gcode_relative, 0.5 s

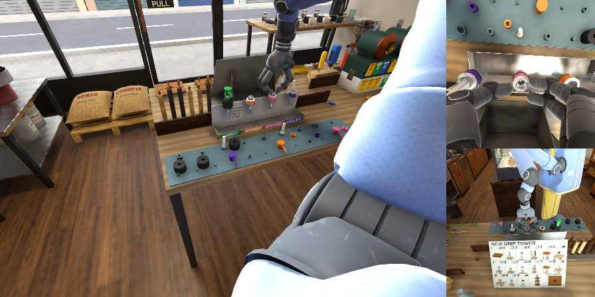R 561 -827 966, 1 4 -100, 42 91 4, 27, tips 0 -26 158, 15 24 160, -15 23 160. Base. Camera 113 -68 1374, 54 -52 -66, -70 -71 0

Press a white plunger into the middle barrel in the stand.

G91 G1 X0.0 Y-0.8 Z32.6 A0.0 B0.0 C0.0 S27.8
M100 (index) 0.0 -0.9 0.0
